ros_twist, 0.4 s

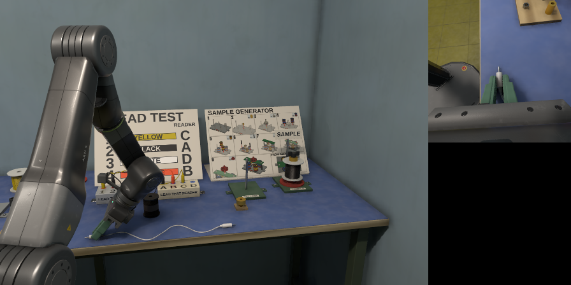R 338 279 16, -50 43 -75, 65 76 0, 11. Base. Camera -83 -516 535, 73 62 -29, 65 -76 0

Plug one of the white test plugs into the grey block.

twist: {linear: {x: 0.007, y: -0.001, z: 0.089}, angular: {x: 0.04, y: -0.18, z: 0.14}}
gripper: {position: 0.000}
cmd_vel: {linear: {x: 0.000, y: 0.000}, angular: {z: 0.000}}
